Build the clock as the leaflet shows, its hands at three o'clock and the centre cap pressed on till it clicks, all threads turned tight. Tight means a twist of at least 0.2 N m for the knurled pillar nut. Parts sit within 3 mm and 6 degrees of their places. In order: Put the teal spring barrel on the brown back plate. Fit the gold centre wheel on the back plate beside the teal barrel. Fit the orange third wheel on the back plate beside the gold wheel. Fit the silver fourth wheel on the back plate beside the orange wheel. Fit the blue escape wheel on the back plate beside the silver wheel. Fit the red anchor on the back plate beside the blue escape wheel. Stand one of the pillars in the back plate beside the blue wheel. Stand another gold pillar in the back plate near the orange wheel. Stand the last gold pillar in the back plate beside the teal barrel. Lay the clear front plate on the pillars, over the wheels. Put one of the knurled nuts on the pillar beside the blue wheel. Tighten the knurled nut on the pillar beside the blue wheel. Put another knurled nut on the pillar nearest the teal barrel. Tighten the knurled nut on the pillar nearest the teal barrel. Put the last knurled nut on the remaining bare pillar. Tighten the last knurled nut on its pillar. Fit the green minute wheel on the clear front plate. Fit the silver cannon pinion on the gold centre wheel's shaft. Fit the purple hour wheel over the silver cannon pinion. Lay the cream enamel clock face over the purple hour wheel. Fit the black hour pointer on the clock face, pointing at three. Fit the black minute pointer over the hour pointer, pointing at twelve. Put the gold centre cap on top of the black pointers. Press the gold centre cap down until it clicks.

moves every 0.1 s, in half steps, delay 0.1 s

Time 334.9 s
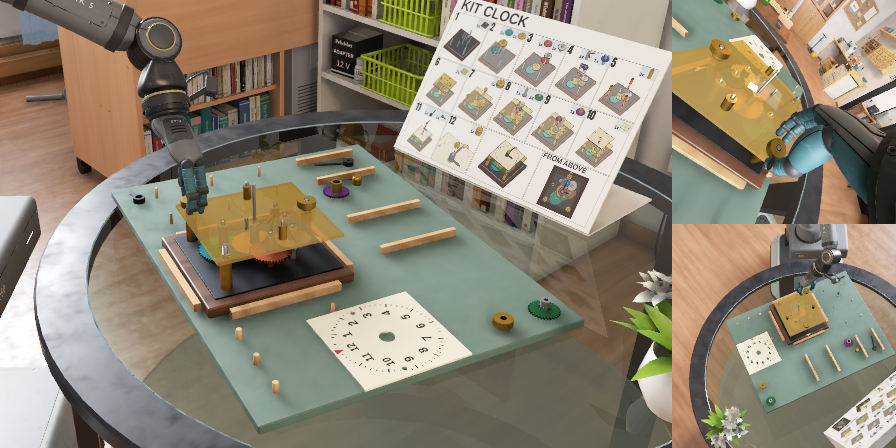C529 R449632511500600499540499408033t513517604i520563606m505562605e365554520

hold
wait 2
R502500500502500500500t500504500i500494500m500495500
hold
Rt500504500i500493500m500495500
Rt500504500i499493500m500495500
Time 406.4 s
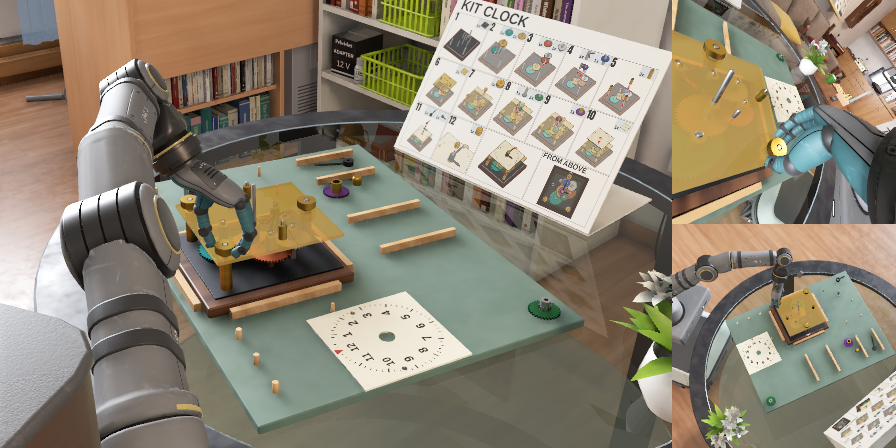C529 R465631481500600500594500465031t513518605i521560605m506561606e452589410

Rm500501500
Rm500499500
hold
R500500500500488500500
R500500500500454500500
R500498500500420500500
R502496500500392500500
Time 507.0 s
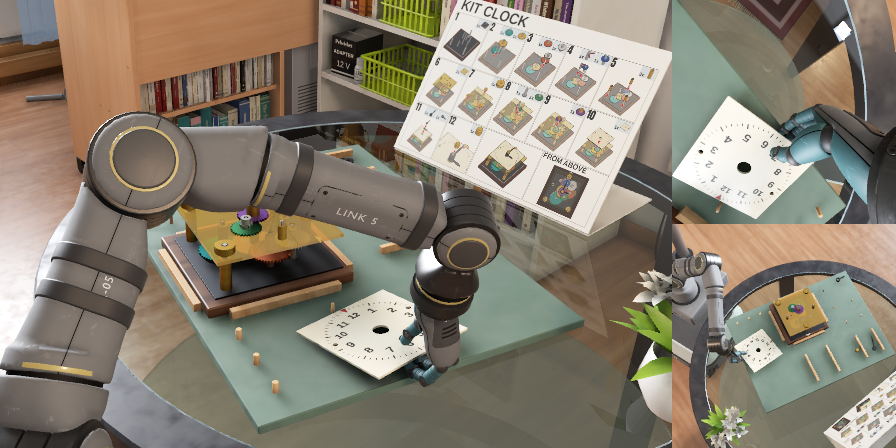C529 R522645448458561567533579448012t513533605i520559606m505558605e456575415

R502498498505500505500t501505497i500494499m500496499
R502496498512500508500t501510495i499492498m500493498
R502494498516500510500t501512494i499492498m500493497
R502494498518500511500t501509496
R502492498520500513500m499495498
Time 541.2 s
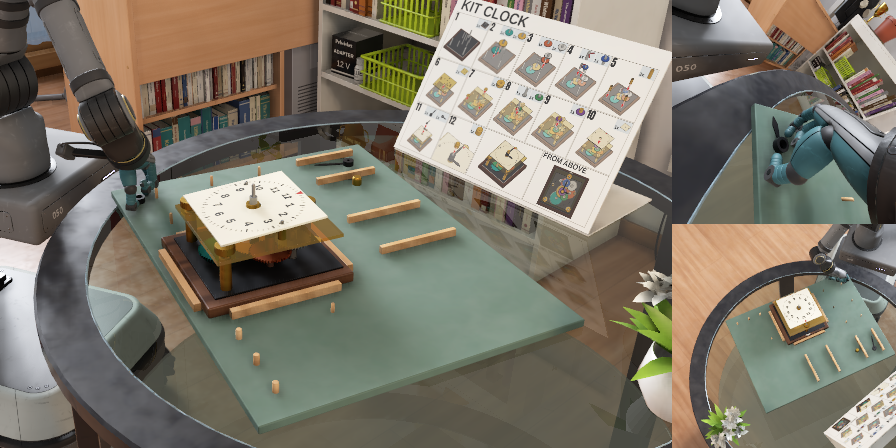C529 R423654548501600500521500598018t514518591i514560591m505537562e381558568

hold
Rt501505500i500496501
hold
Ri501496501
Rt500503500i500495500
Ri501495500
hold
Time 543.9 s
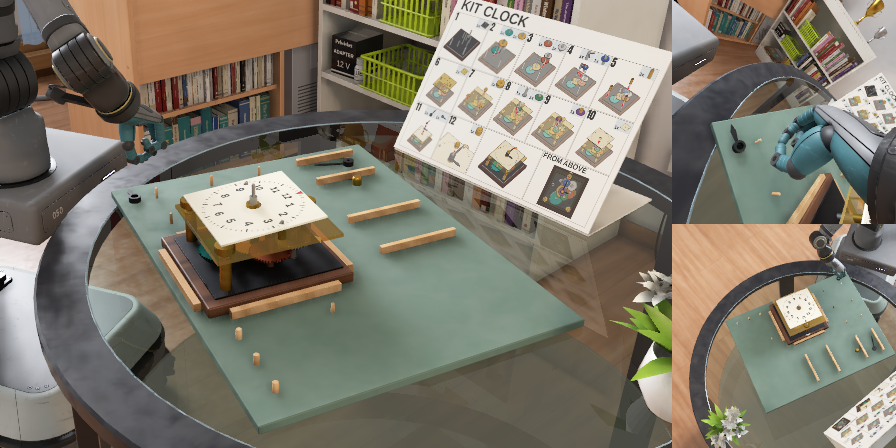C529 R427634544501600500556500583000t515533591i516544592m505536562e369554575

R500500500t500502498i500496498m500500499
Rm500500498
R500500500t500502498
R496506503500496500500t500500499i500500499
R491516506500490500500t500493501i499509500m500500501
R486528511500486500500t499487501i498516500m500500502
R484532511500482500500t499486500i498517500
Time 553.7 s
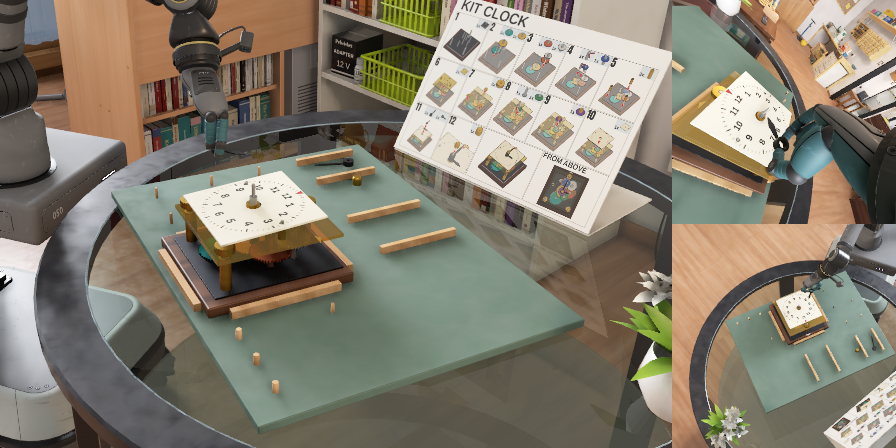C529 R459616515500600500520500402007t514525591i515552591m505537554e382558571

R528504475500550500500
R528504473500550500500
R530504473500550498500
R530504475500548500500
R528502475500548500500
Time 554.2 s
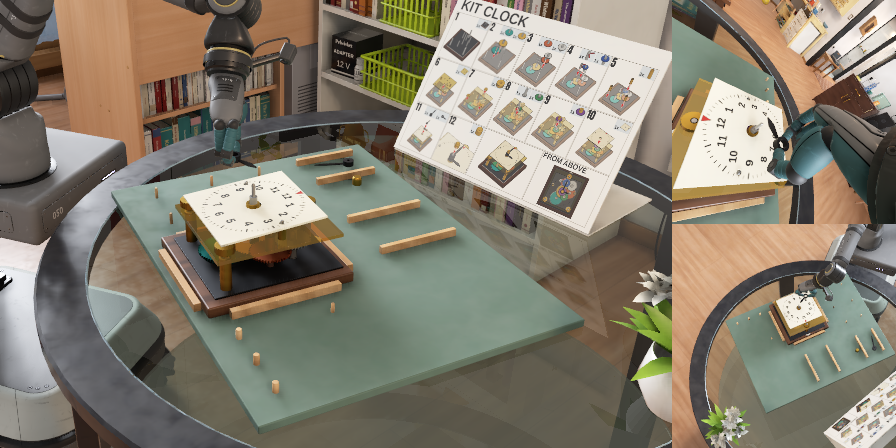C529 R465617510500600500487500401007t514525591i515552591m505537554e393565567

R528502475500548500500
R526504475498546500500
R521514480498538500500
R514520488498526500500
R507518493
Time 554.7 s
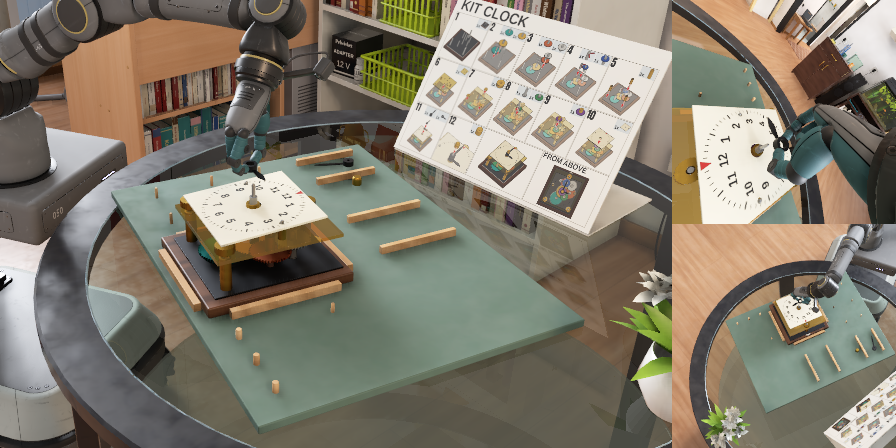C529 R470618505500600500454500411007t514525591i515552591m505537554e409582561

hold
hold
hold
R500498500
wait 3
Rt501504498
hold
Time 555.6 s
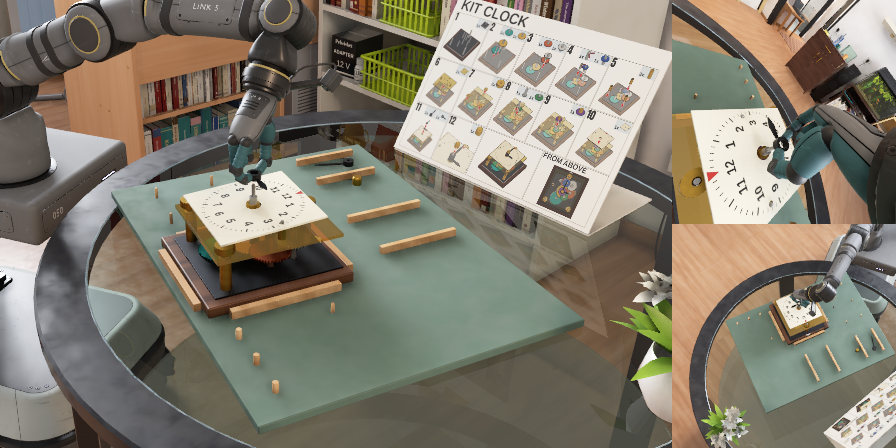C529 R471620504500600499449499414007t514525591i515552591m505537554e412587560

hold
R498504498501500496500
R497512496501498494500
R495516497501498492500
R498520498
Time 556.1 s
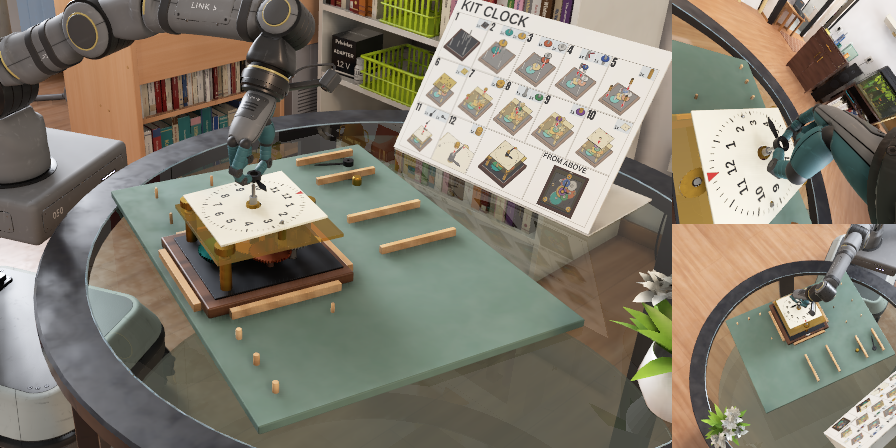C529 R471621504502600500449501414007t515525590i515552591m505537554e411585560

R498524500
R500528500
R500526500
R500520500
R500514500
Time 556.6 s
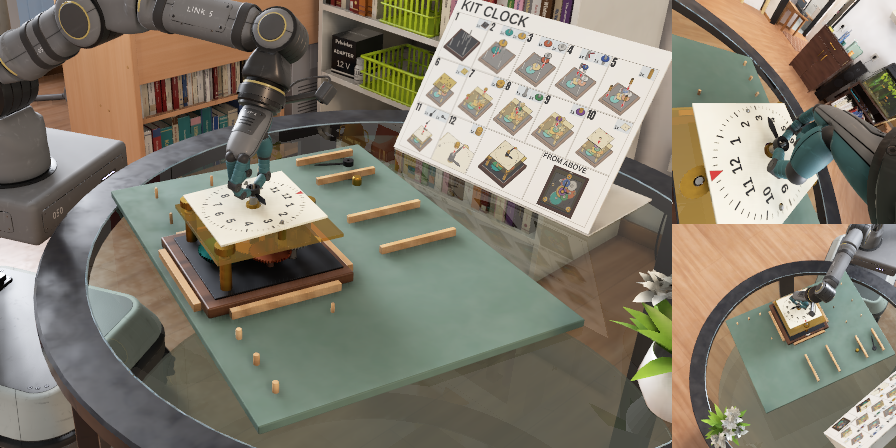C529 R471627504504600500450502413007t515525590i515552591m505537554e409582561

hold
hold
hold
hold
hold
hold
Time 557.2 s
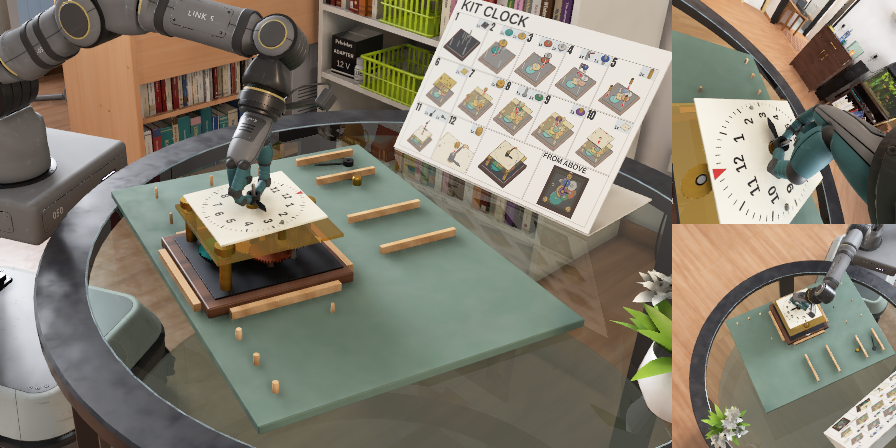C529 R471628504504600500450502413007t515525590i515552591m505537554e409582561

R498504500
R498510500
R498510500
hold
R500502498
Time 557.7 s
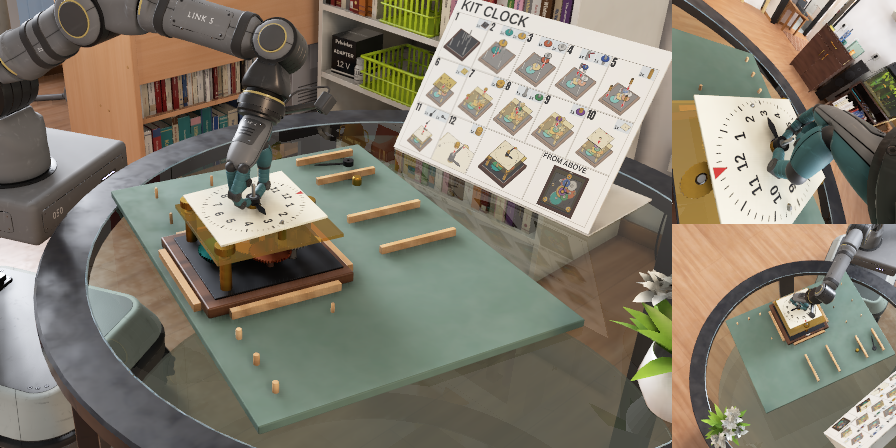C529 R471629504504600500450502413007t515525590i515552591m505537554e408581561

hold
hold
hold
hold
Rt500502499i500498499
Rt500501500i500499500
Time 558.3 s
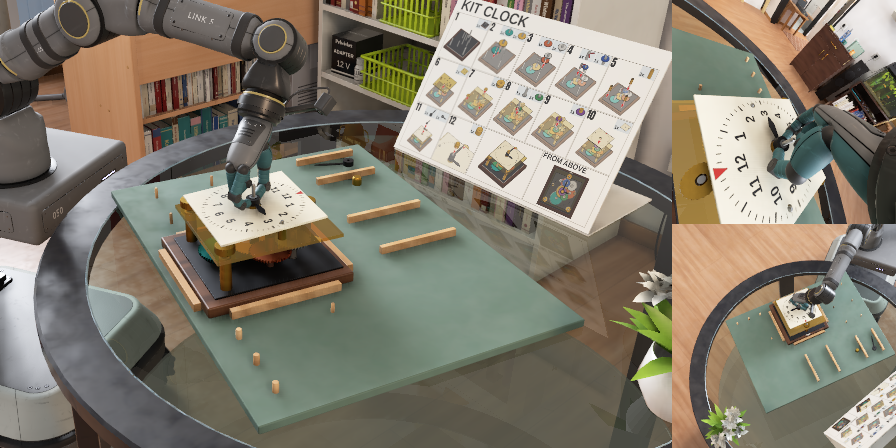C529 R471630504504600500450502413007t515525590i515551591m505537554e408581561

Rt500499500i500501500
Rt500498500i500502500
R500500500t500497500i500503500
Rt500497500i500503500
Rt499494500i499507500m500499503
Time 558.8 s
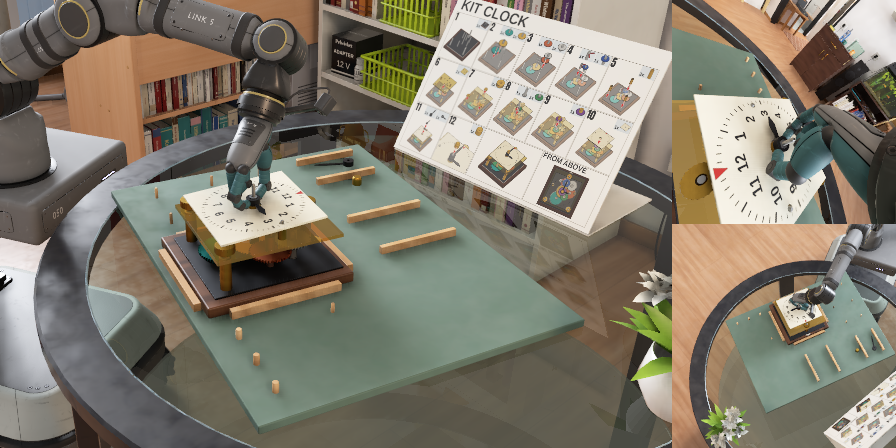C529 R471630504504600500450502413011t515523590i515554592m505537554e408581561

Rt499496500m500500505
Rm500500505
Rm500500505
R500488500
R500468500
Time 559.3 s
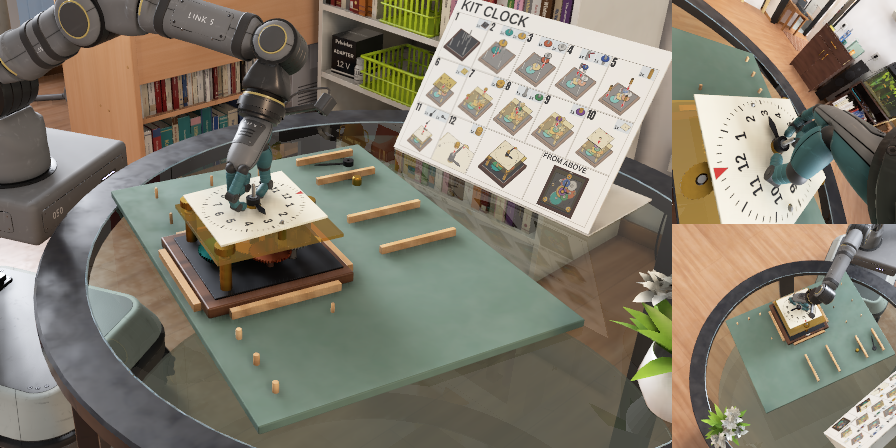C529 R471629504504600500450502413018t514518590i514561592m505537561e408581561

R500450500m500500501
R500442500
R498452500
hold
hold
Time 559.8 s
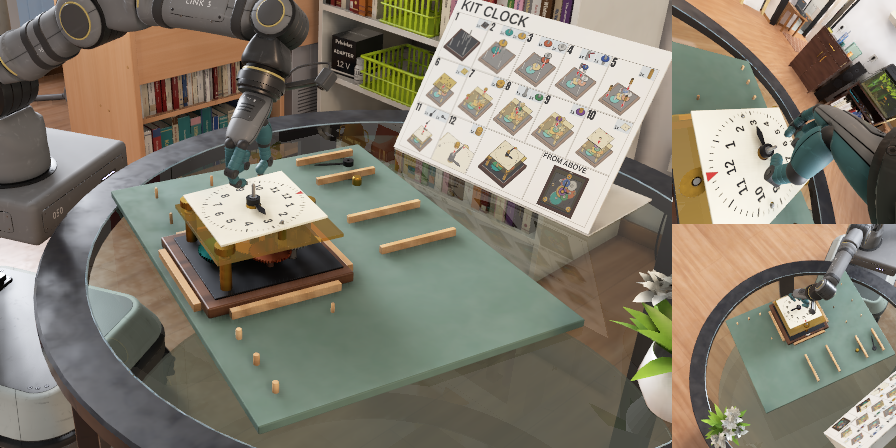C529 R471620504504600500450502413018t514518590i514561592m505537562e409582561

R500496498
hold
hold
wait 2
R503500508500492500500
R509498517500482500500
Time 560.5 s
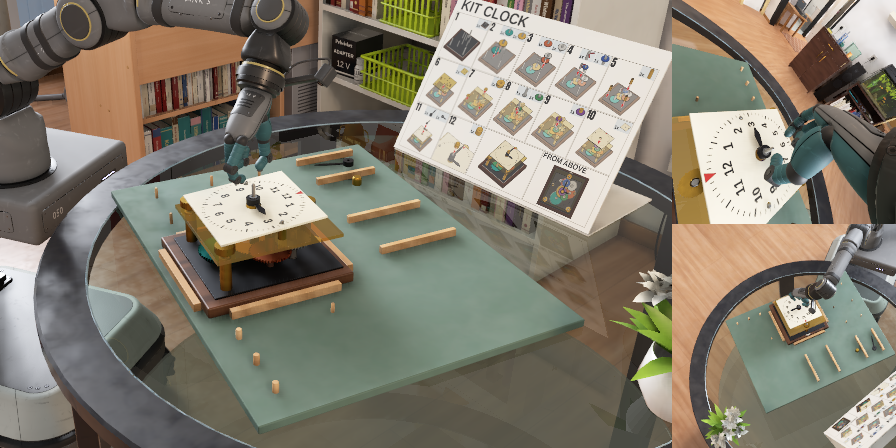C529 R471619504504600500450502413018t514518590i514561592m505537562e409582561

R513494530500468500500
R516494538500458500500
R517492544500454500500
R519492543500452500500
R520492545500452500500
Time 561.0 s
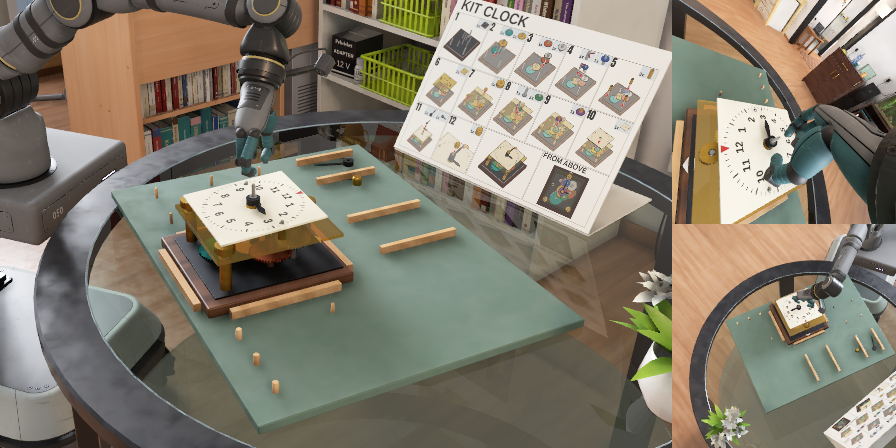C529 R473619510504600501470502405018t514518590i514561592m505537562e404574565

R520492545500450500500
R520492545500450500500
R519492543500452500500
R519494543500452500500
R519496543500452500500
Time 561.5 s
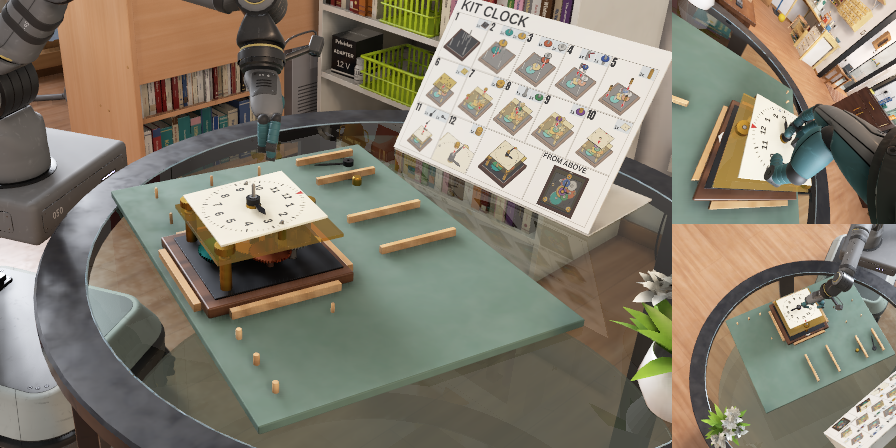C529 R478617519503600501505501400018t514518590i514561592m505537562e397567569

R520498545502450500500
R520500545502452500500
R520502547502452500500e475486498
R520502545500452498500
R522502547500450498500
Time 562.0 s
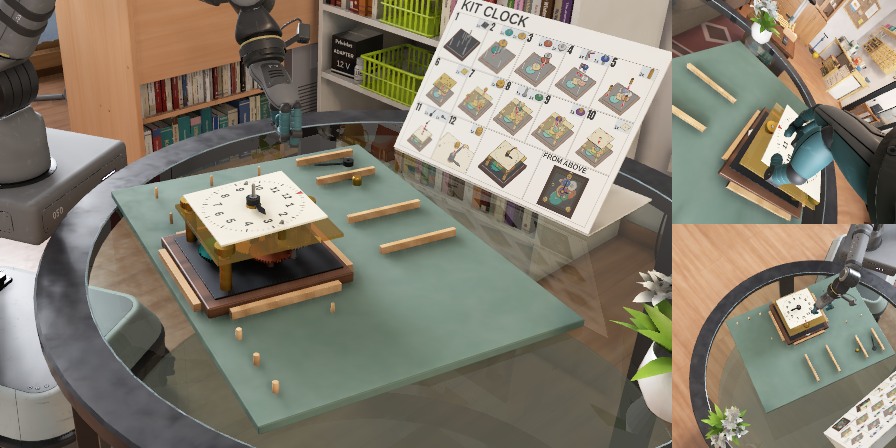C529 R482617530502600503543502410018t514518590i514561592m505537562e391563570

R522504547500450500500
R522504547500452500500
R520504547502452500500
R520504545502452500500
R520504545500452500500
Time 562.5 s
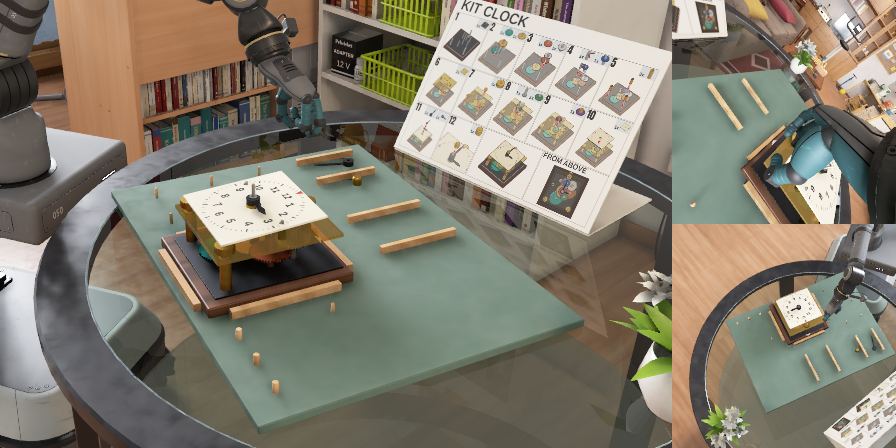C529 R486618540501600503572501431018t514518590i514561592m505537562e388561570

R522504545500452500500
R522504547500450500500
R522506547502450500500
R520506545502454500500
R513504530502468500500
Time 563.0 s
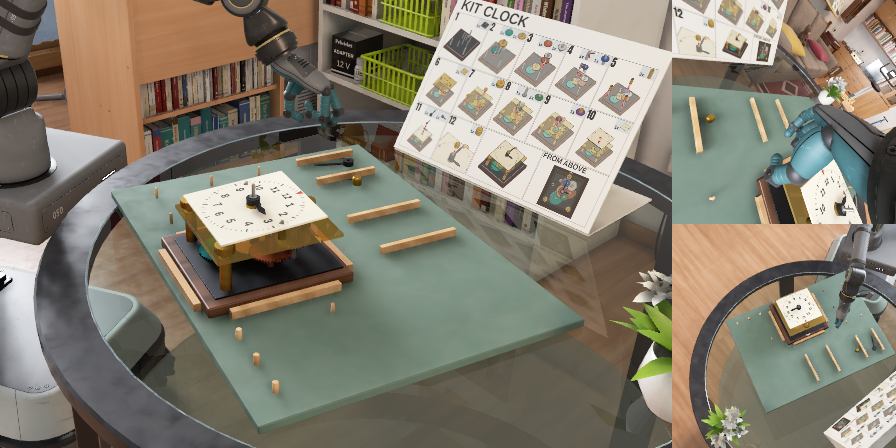C529 R490619549500600503590502457018t514518590i514561592m505537562e389562568

R507502515
hold
hold
hold
R507506515500484500500
R513512530500468500500
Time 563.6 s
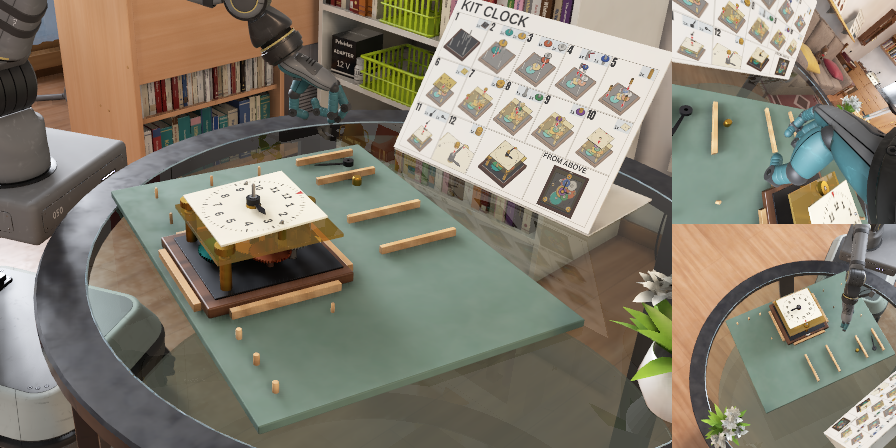C529 R492620553499600504595502470018t514518590i514561592m505537562e389563566

R519518541500456500500
R522522545500452498500
R522526545500452498500
R520530545500450500500
R520530545500450500500
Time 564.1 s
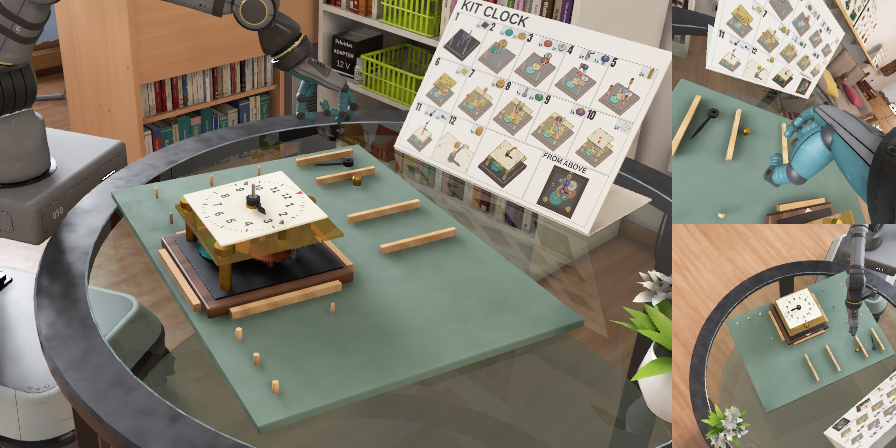C529 R496623561499600503600502498018t514518590i514561592m505537562e392566562

R520530545502450500500
R520530545502452500500
R520532545502452500500
R520532545500452500500
R520532545500452500500
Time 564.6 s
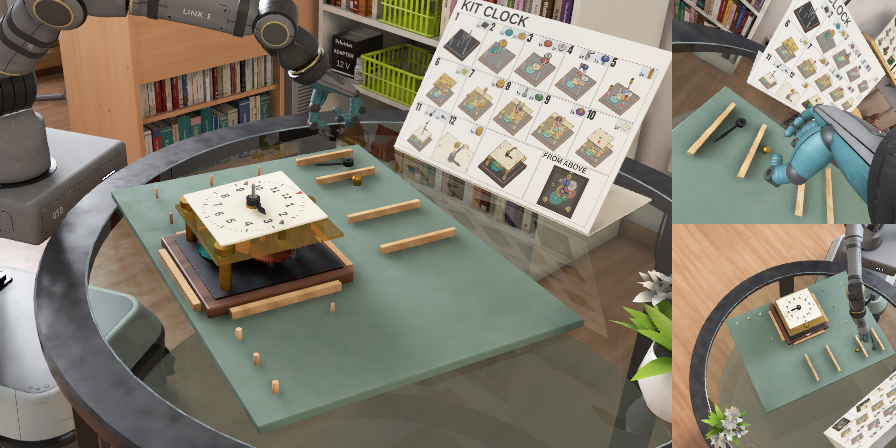C529 R500631572497600502593502537018t514518590i514561592m505537562e401576556

R520530547500452500500
R522530545502452500500
R520532545502452500500
R520532545500452498500
R517534540500454498500
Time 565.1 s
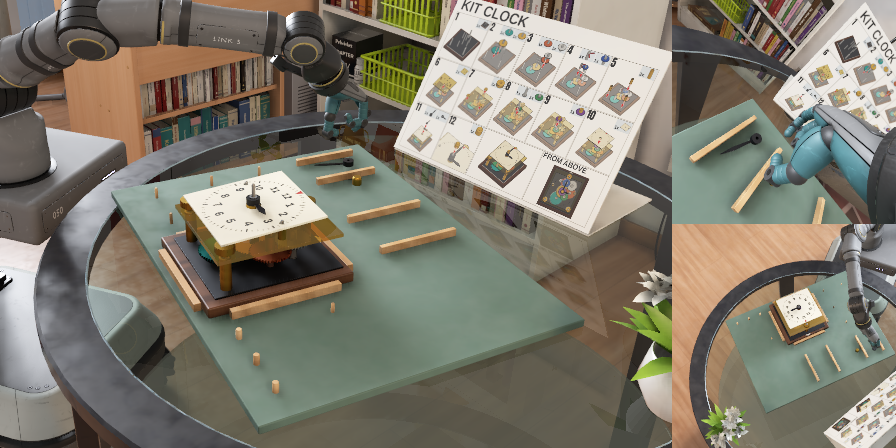C529 R504637582496600502574502567018t514518590i514561592m505537562e412589558

R514534534499456496500
R508532521499464494500
R504528510499474492500
R500518502499484494500
hold
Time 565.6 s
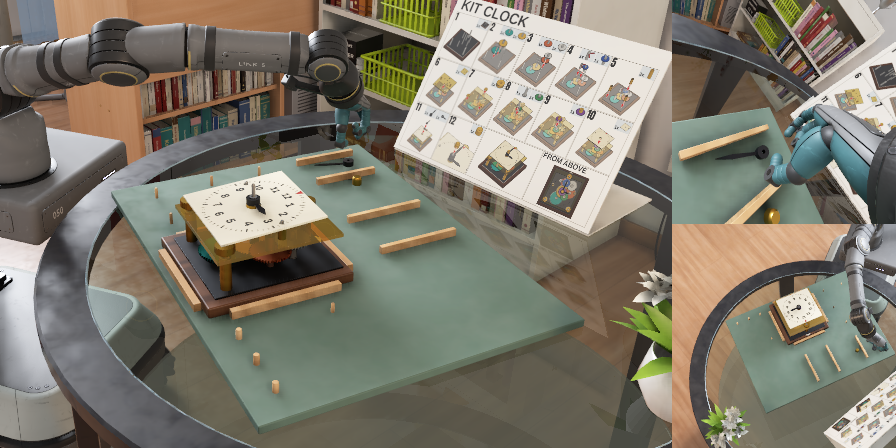C529 R507644587499600500555500584018t514518590i514561592m505537562e417597561

hold
hold
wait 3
R498514500500498500500
R496528501500496502500
R496538499500494502500
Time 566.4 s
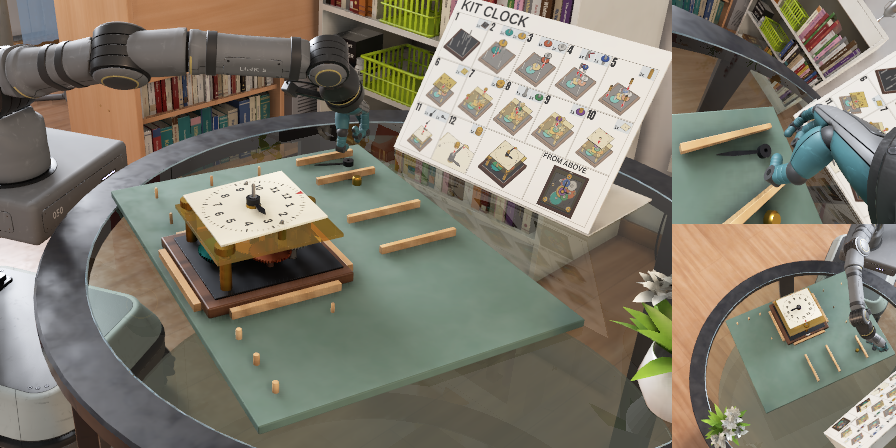C529 R507646587500600500551500586018t514518590i514561592m505537562e418599561

R498536498
R498532498
R498528500
R500518500
hold
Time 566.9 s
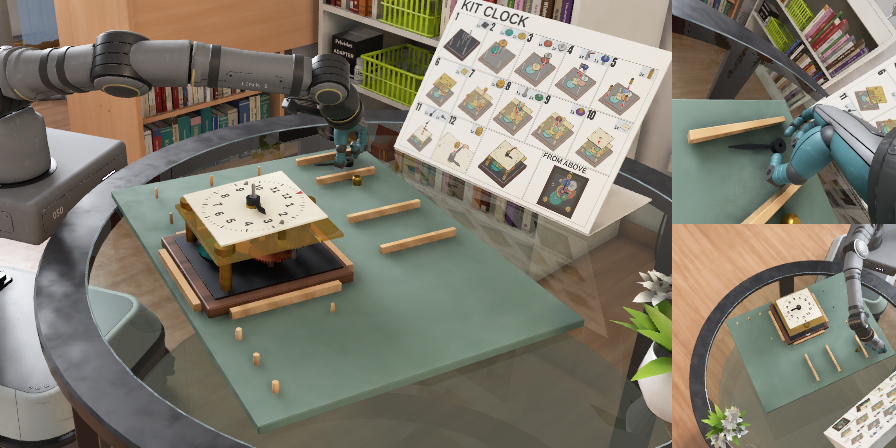C529 R506653587500600500549500587018t514518590i514561592m505537562e418601560

hold
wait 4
Rt501505500i501496500
hold
Ri500495500
Ri500496501
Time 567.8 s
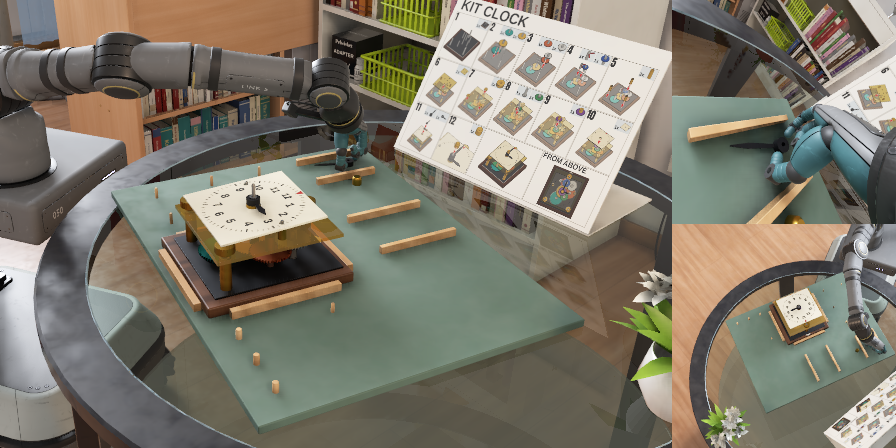C529 R506654587500600500549500587014t514521590i515558591m505537562e418601560

Rt500502500i500496501
Ri501496500
Rt500502500i501495500
Rt500503500i500495500
Rt500499500i500499500
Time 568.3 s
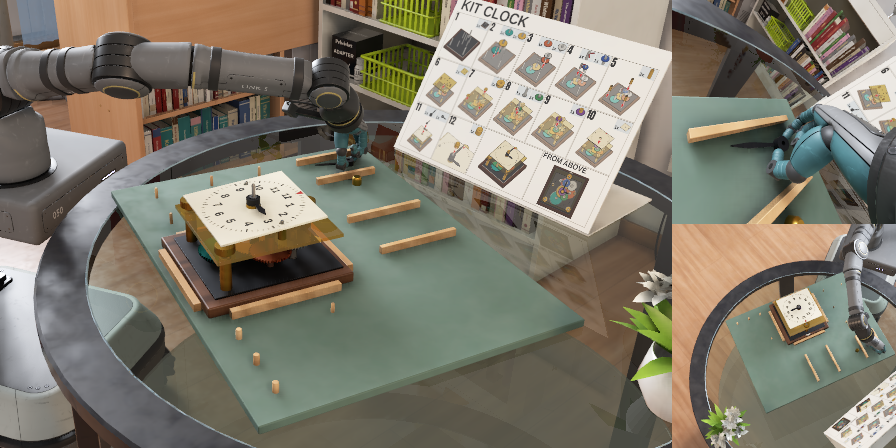C529 R506654587500600500549500587008t515524591i515554591m505537562e418601560

Rt500501499i500498499m500500499
Rt500502498i500497498m500500497
Rt500504498
Rm500500497
Ri500497499m500500497
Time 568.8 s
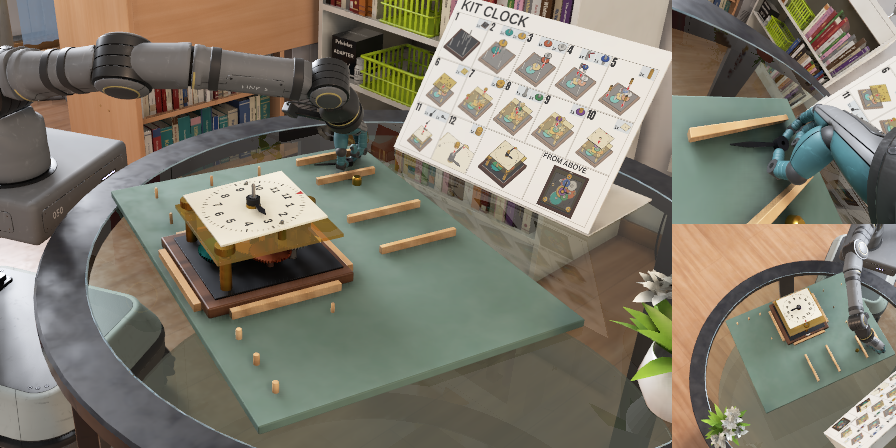C529 R506654587500600500549500587007t514525590i515552591m505537560e418601560

Rt500502500i500498500
Rt500501500m500500498
hold
hold
R500496498
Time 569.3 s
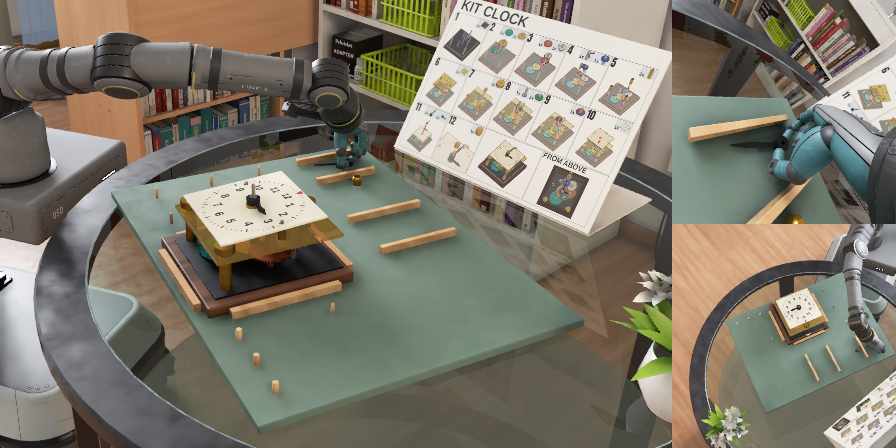C529 R506654587500600500549500587007t514525590i515552591m505537556e418601560

R500492498
R500484498
R500478500
R500474500
R500472500
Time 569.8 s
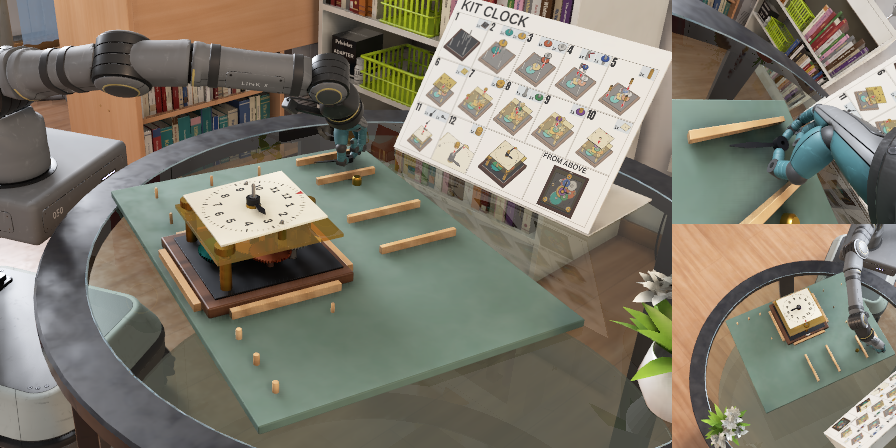C529 R506651587500600500549500587007t514525590i515553591m505537556e418600561

hold
R498488500
hold
hold
hold
R497484492500508500500
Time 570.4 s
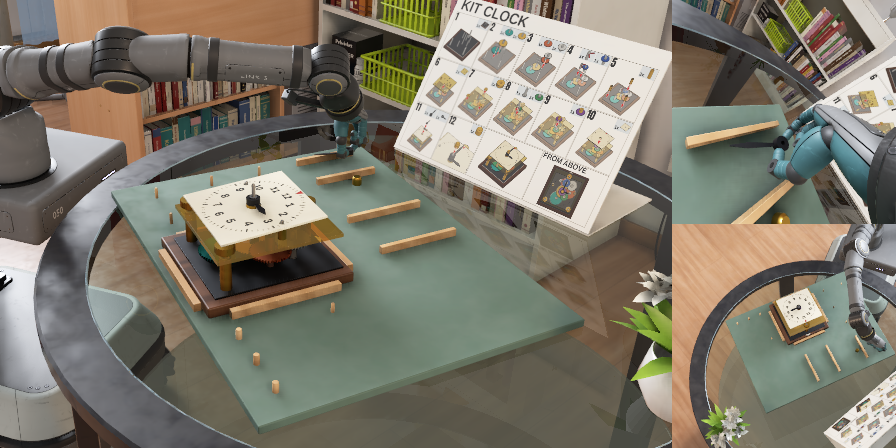C529 R506648587500600500549500587007t514525590i515553591m505537556e418599561

R493470485500518500500e475472474
R490452475500530500500e466452467
R487444470500538500500
R486442464500542500500
R483448458500546500500
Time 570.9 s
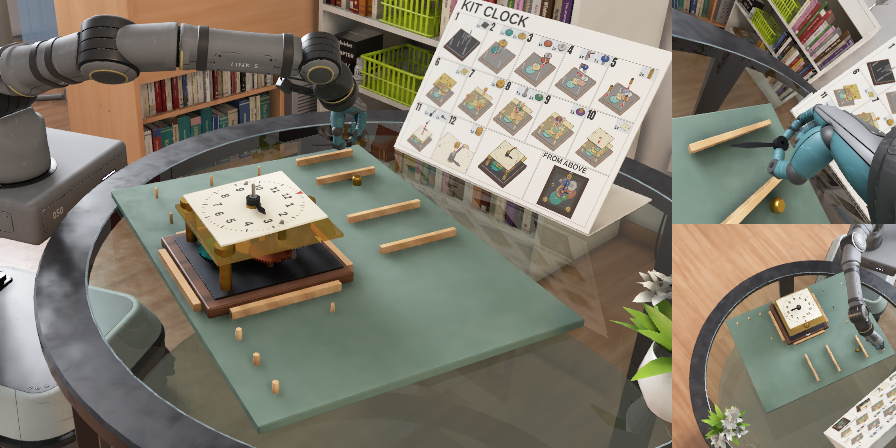C529 R505641583500600500564500577007t514525590i515553591m505537556e411590556

R481454457500546500500t501502500i501497499m500500501
R478458453500548500500
R478460453502550500500
R478462451500550500500i500498499
R478462451500550500500
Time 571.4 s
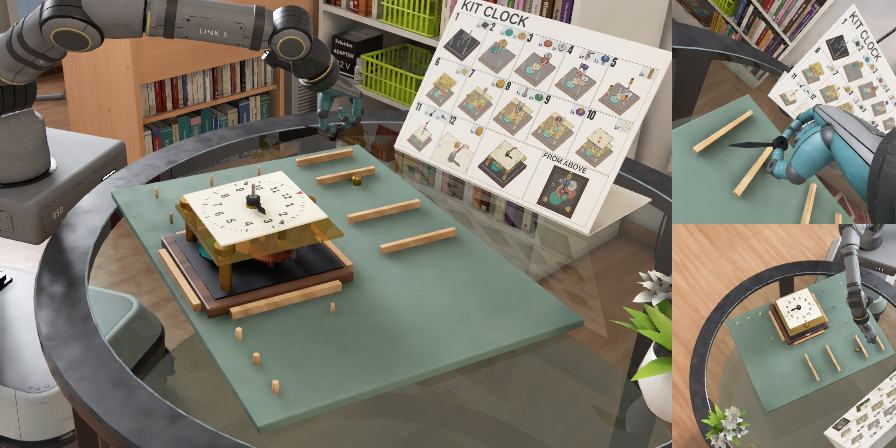C529 R501632574500600500586500551007t515525591i515552591m505537557e401577554

R480460453500550500500
R480460453500550500500
R480462453500550500500
R478464451500550500500
R478464451500550500500
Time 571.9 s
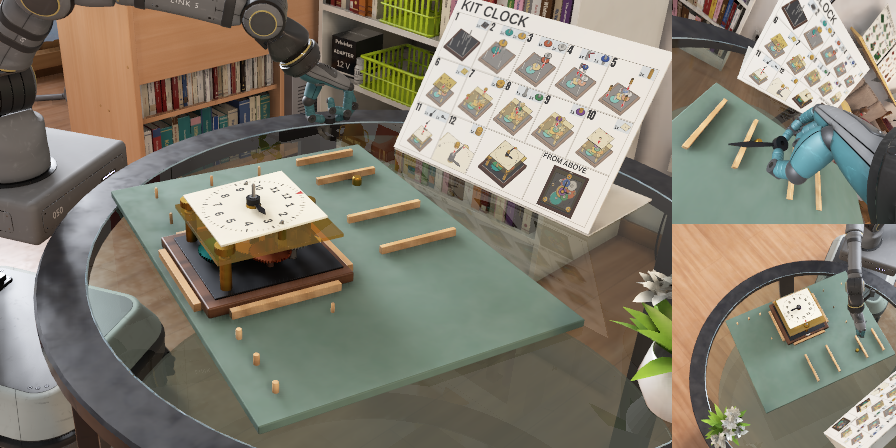C529 R497625565500600500598500520007t515525591i515552591m505537557e394569558

R478468451500548500500
R480474451500548500500
R479482449498550500500
R480488451498550500500
R478492451500550500500
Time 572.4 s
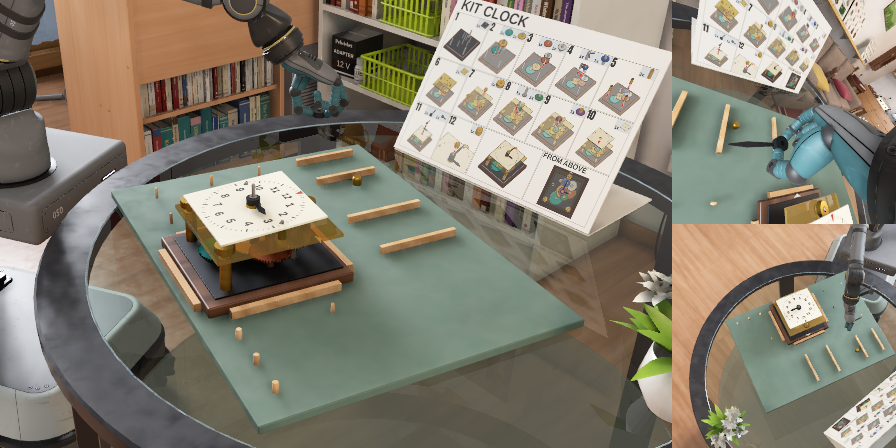C529 R492619555500600501599500484007t515525591i515552591m505537557e388563564

R477492449500550500500
R477494449500550500500
R477496449498550502500
R477496449500550502500
R477496449500550500500
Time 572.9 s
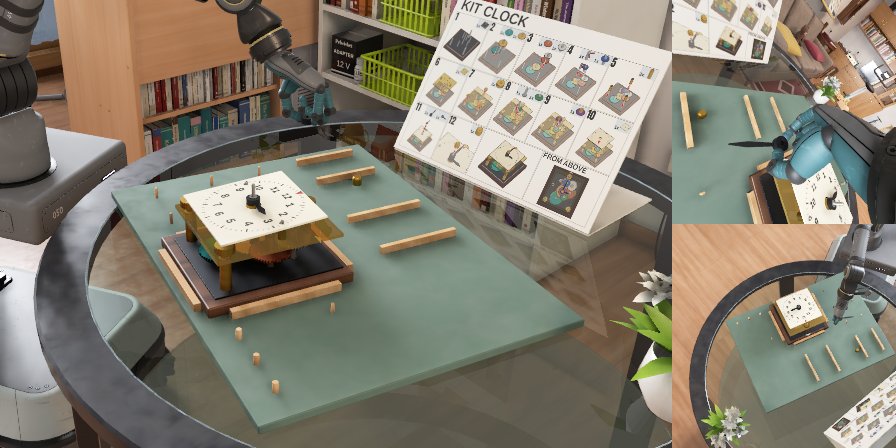C529 R487617543500600500585500447007t515525591i515552591m505537557e387561569

R479496449500550500500
R477496449498550500500
R479496449498550500500
R477496447498550500500
R477498447500550500500
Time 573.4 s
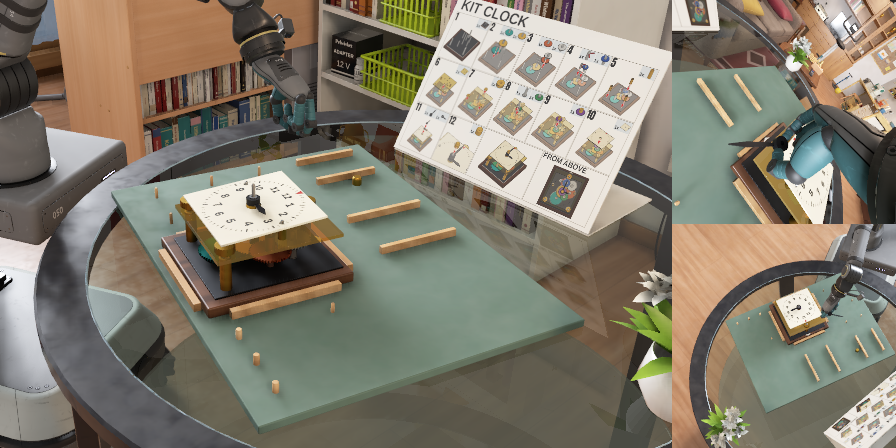C529 R483616533500600500560500420007t515525591i515552591m505537557e389561570

R477500445500550500500
R476502443500550500500
R476504441500550500500
R476504441500550500500
R474504441500550502500
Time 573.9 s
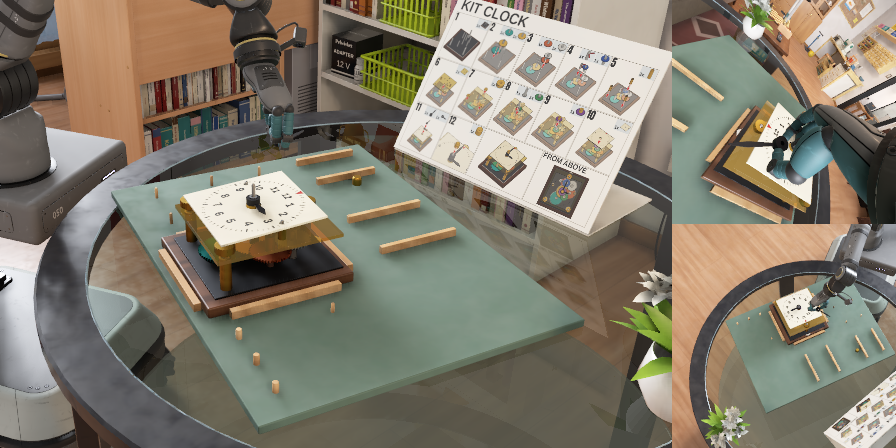C529 R478617522501600500531500405007t515525591i515552591m505537557e393564569

R474504441498550502500
R474504441498548500500e528530475
R474504441498548500500e528532473
R474506443500546500500
R480514455500538500500
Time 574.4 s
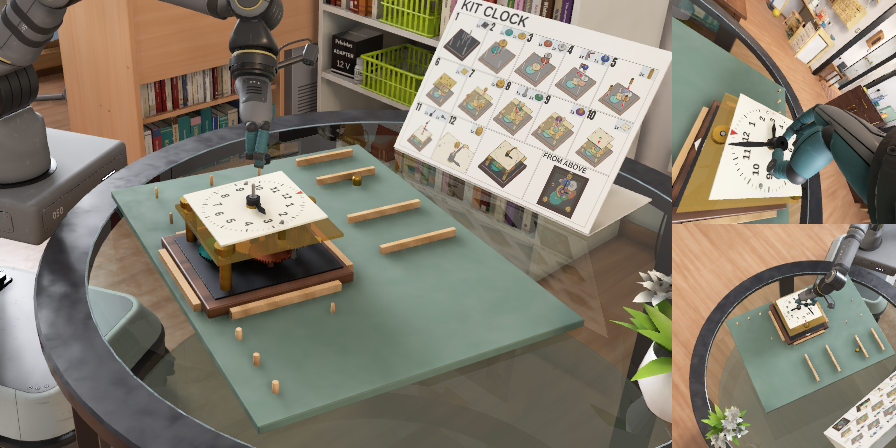C529 R472618509500600500491500400007t515525591i515552591m505537557e400571564

R487520468500526500500
R493518483500514500500
R497510492
Rt499503499
hold
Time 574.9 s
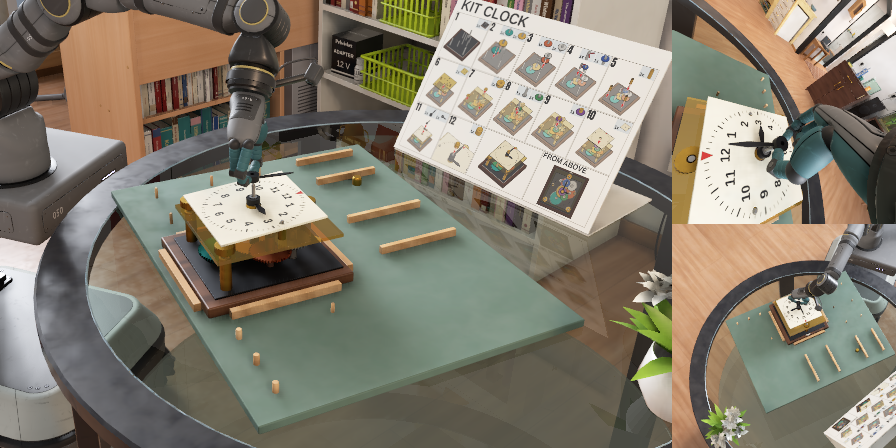C529 R470621503500600500476500403007t515525591i515552591m505537557e402574562

hold
hold
hold
R500506502500498500500
R500512502500496500500
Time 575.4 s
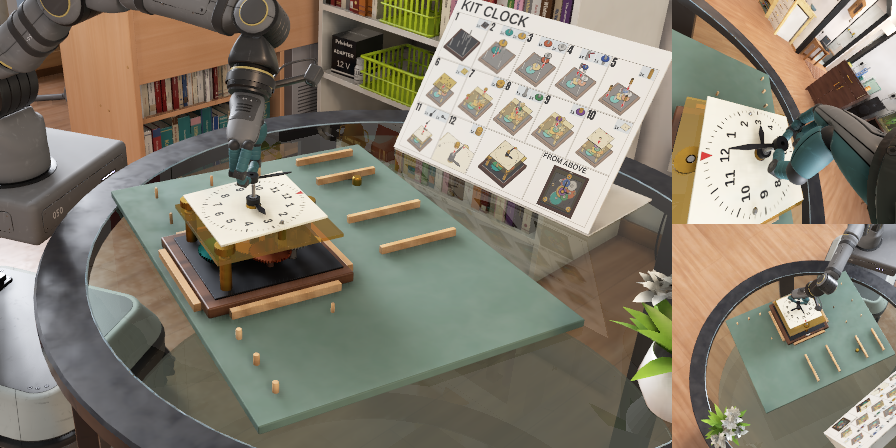C529 R470621503500600500476500403007t514525591i515552591m505537557e402574562

R500516502
R500518502500496500500
R500518500
R500520500t501502499
R500520498i500499500
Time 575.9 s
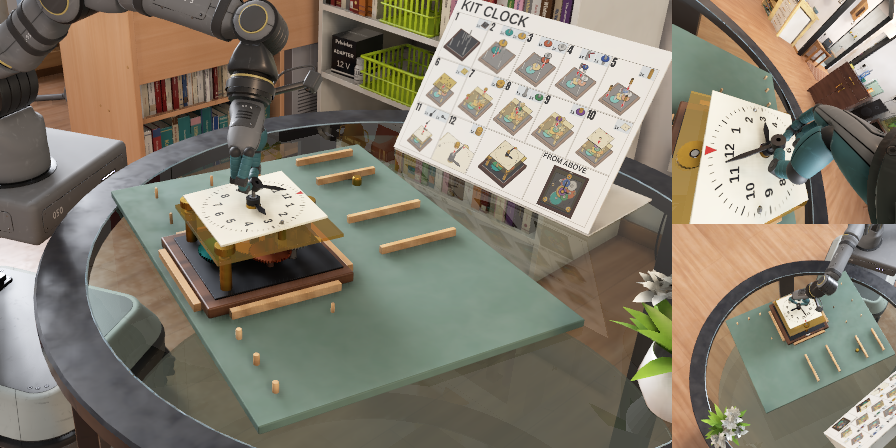C529 R470624504500600500479500402005t514526590i515551591m505537557e402573562

R502522498
hold
hold
hold
hold
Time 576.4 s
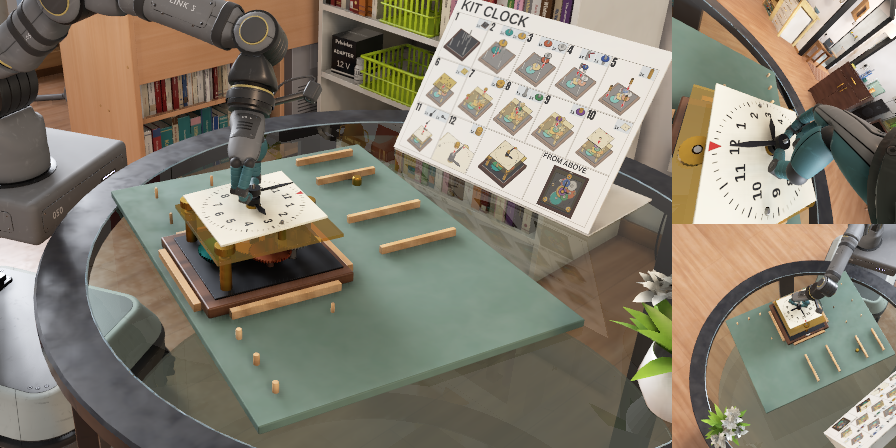C529 R470627504500600500479500402006t514525590i515551591m505537557e402573562

Rt501503499i500498500
Ri500497500m500500499
Rt501504498
Ri501497499m500500498
Rt502505499
Rm500501498
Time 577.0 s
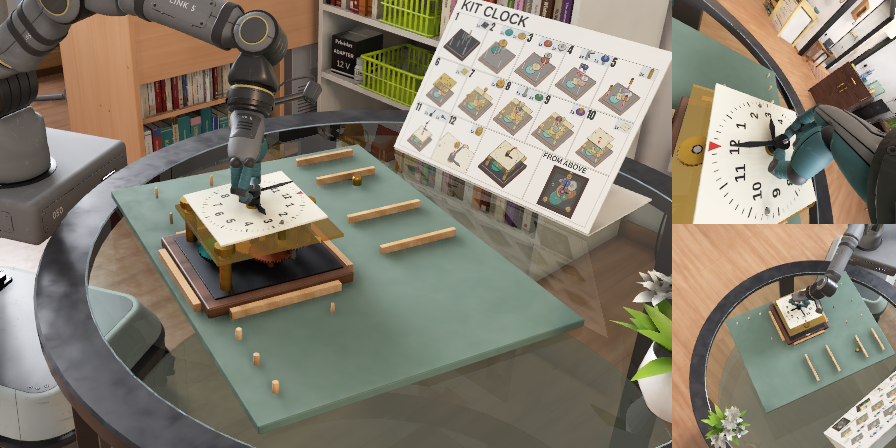C529 R470627504500600500479500402005t514526590i515551592m506537556e402573562

Rt502504499i500497499
hold
R500494498
R500482498
R500470498
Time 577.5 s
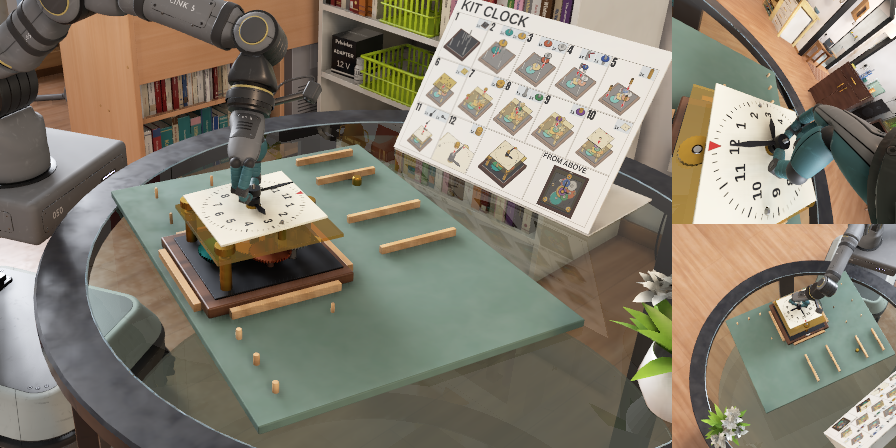C529 R470627504500600500479500402006t514526590i515551592m505538554e402573562

R502464500
R502470500
hold
Rt500502500i501497499
Rt500502500
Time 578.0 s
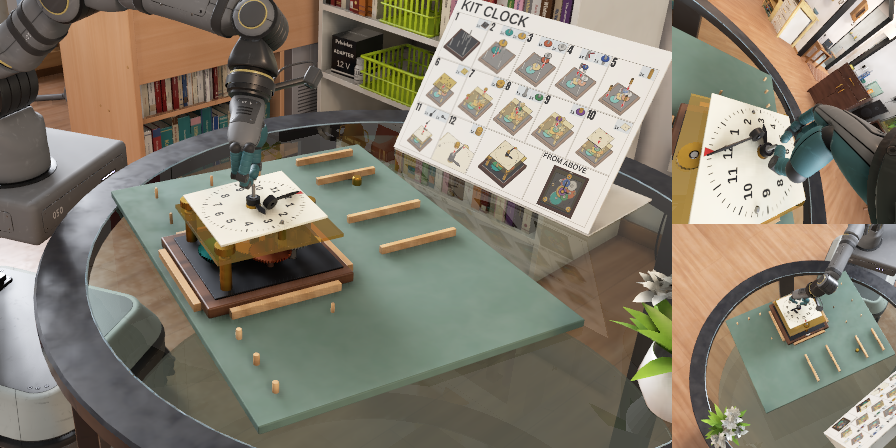C529 R470622504500600500479500402001t515529589i515548591m506538554e402573562

Rt499502501i500497501m500499508
Rt499503501i500497501
Rt499503501i500497501
Rt500504501i500497500
Rt500504500
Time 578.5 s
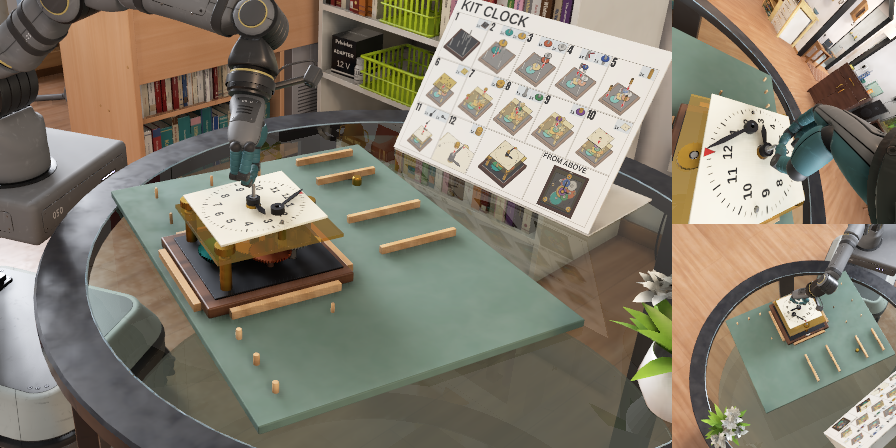C529 R470622504500600500479500402000t514533590i516544592m506537562e402573562

Rt500500499i500499500
R500498500t500500499i500498499
R504492497500494500500t500496500i500503500
R506488497500488498500t500491501i499511500
R509488494500480498500t500487501i498515500
R511494492500476498500
